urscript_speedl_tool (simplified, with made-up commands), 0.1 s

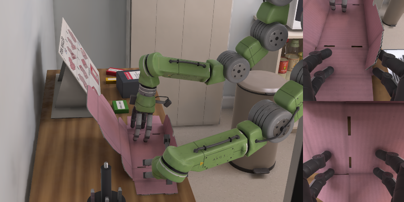R -15 846 1457, -15 99 -3, 13 -1 -99, 76, tips 19 -46 146, 18 46 147, -18 45 146, -18 -45 146. L 65 832 1208, -7 61 79, 100 0 10, 77, tips 19 47 147, 18 -46 147, -18 -45 147, -18 45 146. Base. Camera 866, 1 45 90, 100 -3 0

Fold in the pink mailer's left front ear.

right: speedl(in_tool([0.000, 0.000, 0.000, 0.00, 0.00, 0.00]), a=5)
right: rq_move(131)
right: set_thumb([0.000, 0.000, 0.000])
right: set_index([0.000, -0.010, -0.005])
right: set_middle([0.000, 0.000, 0.000])
right: set_ring([0.000, 0.000, 0.000])
left: speedl(in_tool([0.057, -0.090, 0.074, 0.00, 0.00, 0.00]), a=5)
left: rq_move(103)
left: set_thumb([0.000, 0.000, 0.000])
left: set_index([0.000, 0.000, 0.000])
left: set_middle([0.000, 0.000, 0.000])
left: set_ring([0.000, 0.000, 0.000])
set_base([0.000, 0.000, 0.00])
